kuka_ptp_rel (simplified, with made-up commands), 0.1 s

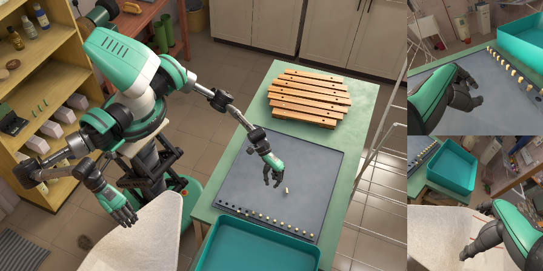R joints 106 110 -67 130 -85 82 -158, 346 -398 272, 0 0 -100, 100 0 0, 96, tips 15 -12 123, 21 106 124, 4 106 125, -12 107 122, -28 104 102. L joints 52 28 -38 84 37 -59 48, 666 117 68, 16 -42 -89, -98 -14 -11, 9, tips 15 -30 125, 16 -63 125, 6 -44 74, -10 -40 66, -22 -39 60. Torso joints 265. Base. Camera 1015 -687 1449, -42 48 -77, 79 60 -6

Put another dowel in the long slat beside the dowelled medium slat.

L: PTP_REL {A1 -0.19, A2 -0.49, A3 0.64, A4 -0.91, A5 -2.06, A6 0.00, A7 3.88}
L: GRIP(9.2)
